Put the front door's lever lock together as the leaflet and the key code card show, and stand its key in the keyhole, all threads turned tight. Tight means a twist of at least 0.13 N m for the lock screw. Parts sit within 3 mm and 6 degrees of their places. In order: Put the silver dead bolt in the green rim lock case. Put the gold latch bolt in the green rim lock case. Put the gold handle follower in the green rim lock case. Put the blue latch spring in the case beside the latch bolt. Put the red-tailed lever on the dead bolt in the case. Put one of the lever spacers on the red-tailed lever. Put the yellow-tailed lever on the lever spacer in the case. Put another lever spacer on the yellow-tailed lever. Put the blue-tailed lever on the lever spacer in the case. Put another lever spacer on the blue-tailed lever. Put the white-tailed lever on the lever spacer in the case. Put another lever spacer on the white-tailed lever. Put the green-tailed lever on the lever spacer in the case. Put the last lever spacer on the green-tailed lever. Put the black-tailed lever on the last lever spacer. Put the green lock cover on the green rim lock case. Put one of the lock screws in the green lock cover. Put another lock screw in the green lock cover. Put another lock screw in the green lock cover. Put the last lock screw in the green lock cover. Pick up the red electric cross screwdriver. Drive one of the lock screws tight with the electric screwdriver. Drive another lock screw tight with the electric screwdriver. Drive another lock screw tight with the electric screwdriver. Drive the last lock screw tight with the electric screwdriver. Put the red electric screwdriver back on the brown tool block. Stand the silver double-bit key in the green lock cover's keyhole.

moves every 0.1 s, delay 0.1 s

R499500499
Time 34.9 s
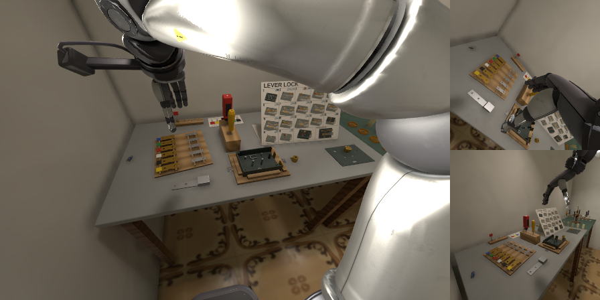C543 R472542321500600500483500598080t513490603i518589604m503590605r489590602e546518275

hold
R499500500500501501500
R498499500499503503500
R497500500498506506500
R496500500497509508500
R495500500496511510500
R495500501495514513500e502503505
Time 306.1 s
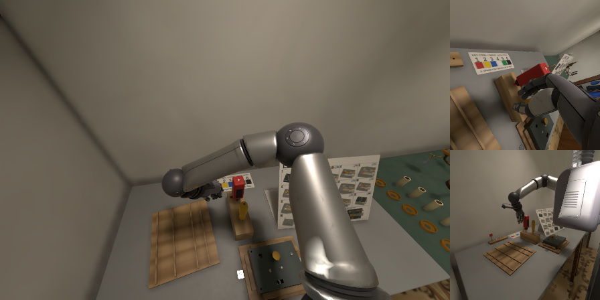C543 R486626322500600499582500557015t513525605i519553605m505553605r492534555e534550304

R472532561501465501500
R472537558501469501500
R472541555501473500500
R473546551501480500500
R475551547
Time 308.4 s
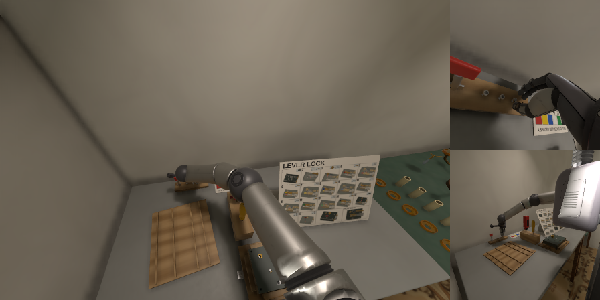C543 R465664365500600499535501594015t513525605i519553605m505553605r492534555e513585305

R500506500
R500504499
R500502499
hold
hold
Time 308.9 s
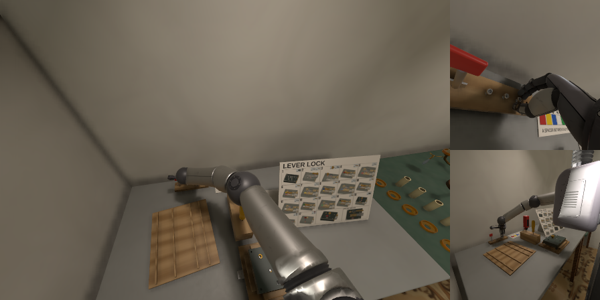C543 R464667365500600500535500594015t513525605i519553605m505553605r492534555e512588304

hold
Rt500506500i500497501m500495500
hold
Rt500506500i500496500m500495500
Rt500503499m500498499
Rt500505498i500496499m500497499r500500499
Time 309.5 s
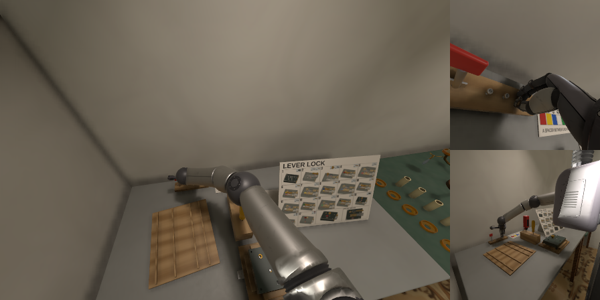C543 R464667365500600500535500594006t513531605i519550606m505549605r492534555e512588304

Rt500503499i500498499m500499499r500499500
Rt500504499i500498499m500498499r500500499
Rr500500498
R500498499
R500496499m500499500r500500498
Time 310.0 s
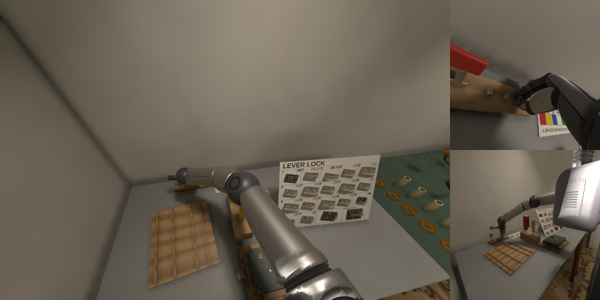C543 R464667365500600500535500594003t513533604i520549605m505547604r492534554e512588304

R500493499r500501498
R500491499
R500488499
R500487499
R505480497500501500500
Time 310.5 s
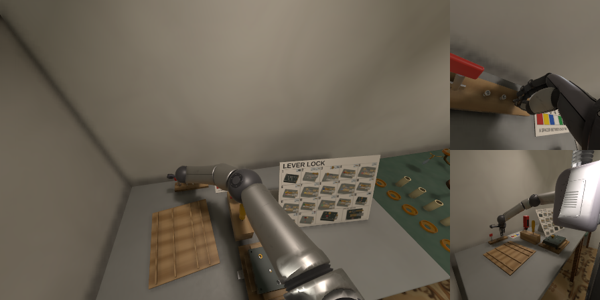C543 R464664365500600500535500594003t513533604i520549605m505547605r492535551e512586304

R516471494500503500500
R531465488500505500500
R548464482500508500500e551459510
R555469478500508500500
R553475479500507500500
